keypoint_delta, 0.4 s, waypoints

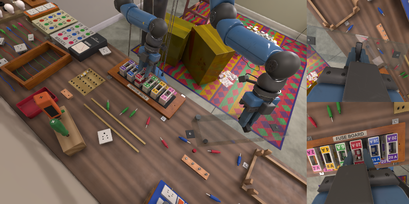R 14 586 535, -22 94 -27, -78 -1 62, 33. L 392 475 233, 4 94 -33, -99 0 -12, 18. Base. Camera 1529, 9 85 53, 99 -11 0

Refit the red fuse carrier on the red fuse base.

R499503500476499521527499480 L499499500518499503483499498 B500500500
